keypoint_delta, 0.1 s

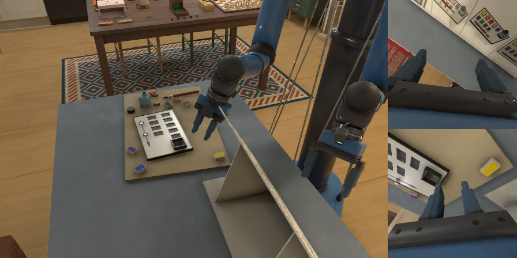R 16 593 742, -36 93 -9, 83 27 -49, 35. L 321 576 516, -30 87 -40, -67 11 74, 94. Base. Camera 1505, -1 62 79, 100 1 0

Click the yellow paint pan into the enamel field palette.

R532512492497499505479491479 L500500500 B500500500
